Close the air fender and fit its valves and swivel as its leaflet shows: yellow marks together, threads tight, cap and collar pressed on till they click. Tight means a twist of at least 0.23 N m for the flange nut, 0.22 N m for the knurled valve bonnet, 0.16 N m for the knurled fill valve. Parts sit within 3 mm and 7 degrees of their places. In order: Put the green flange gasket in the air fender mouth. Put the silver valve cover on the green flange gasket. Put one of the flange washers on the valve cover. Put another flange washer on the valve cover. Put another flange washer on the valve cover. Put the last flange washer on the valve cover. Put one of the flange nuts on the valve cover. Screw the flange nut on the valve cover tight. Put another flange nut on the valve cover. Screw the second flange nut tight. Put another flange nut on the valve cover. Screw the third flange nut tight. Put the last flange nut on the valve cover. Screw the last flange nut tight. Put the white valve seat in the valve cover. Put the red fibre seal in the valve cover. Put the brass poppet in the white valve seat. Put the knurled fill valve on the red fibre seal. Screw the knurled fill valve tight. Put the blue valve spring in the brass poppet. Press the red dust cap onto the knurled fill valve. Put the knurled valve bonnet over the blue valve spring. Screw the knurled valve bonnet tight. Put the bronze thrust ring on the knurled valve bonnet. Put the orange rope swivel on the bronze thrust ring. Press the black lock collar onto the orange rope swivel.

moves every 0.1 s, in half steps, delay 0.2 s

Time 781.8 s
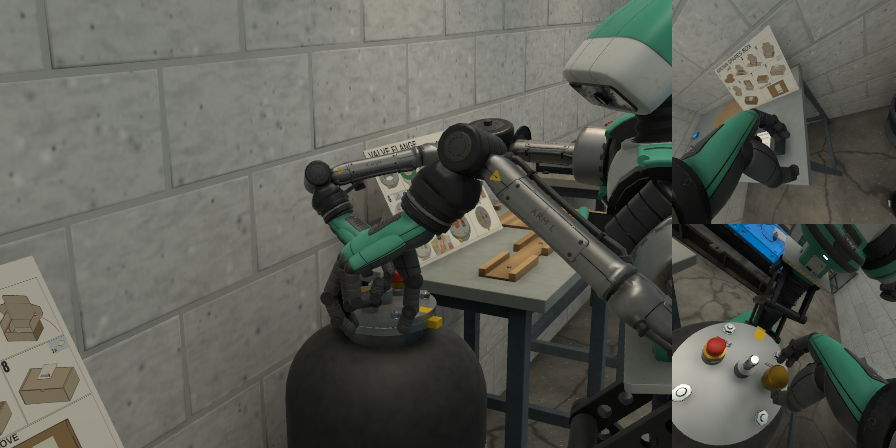C515 R512620601501600501584500446041t513519624i525573625m506577625r490543556l478542551e570562622 L510583459501600501599499484044t515483625i524424625m506423625r490460566l478461560e588578405

R500512500500394500500t501499500r500498506l501499505
R498510500500400500500r500500504
R500508500500436500500r500501503l500500503
Rr500500502l500500502
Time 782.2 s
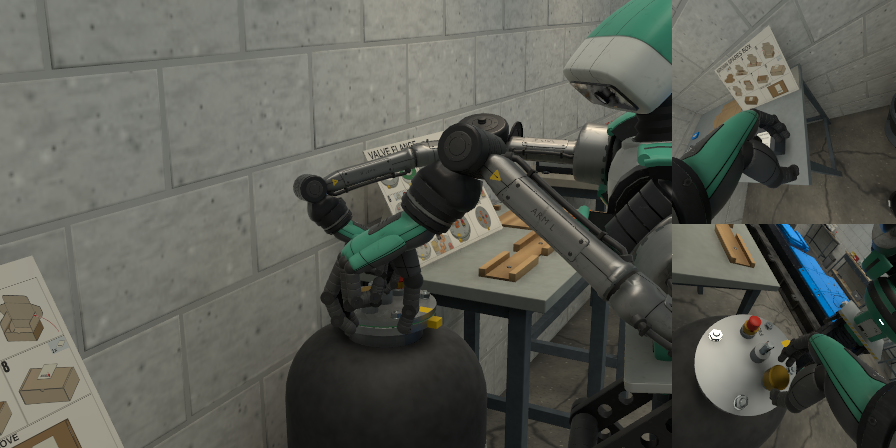C515 R512622601500600501599500516044t514517624i524576625m506577625r490540562l478540555e565559613 L510583459501600501599499484044t515483625i524424625m506423625r490460566l478461560e588578405

R500500502500496500500r500500502l500500502
Rr500500502
R500500500
hold
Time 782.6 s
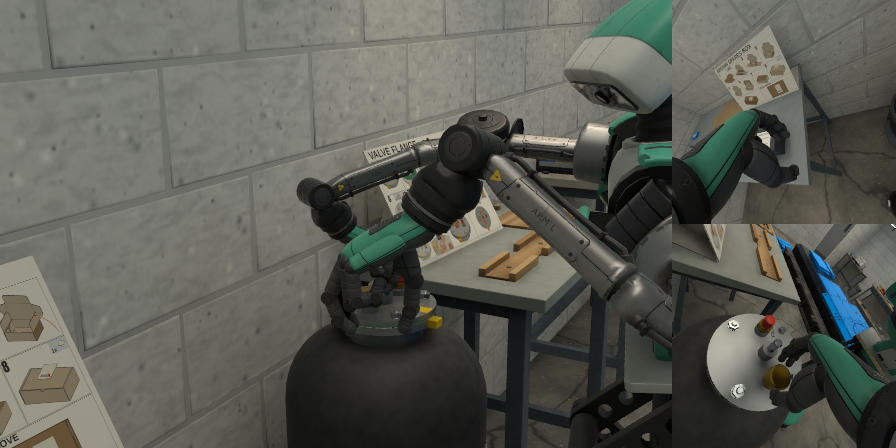C515 R512623601500600501594500535044t514517624i524576625m506577625r490540565l478540558e565558613 L510583459501600501599499484044t515483625i524424625m506423625r490460566l478461560e588578405

Rl501499501
R500500498
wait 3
Rt501505500i500495500m501495500
hold
Ri500495500m500495500
Rt500498500i500495500m500495500
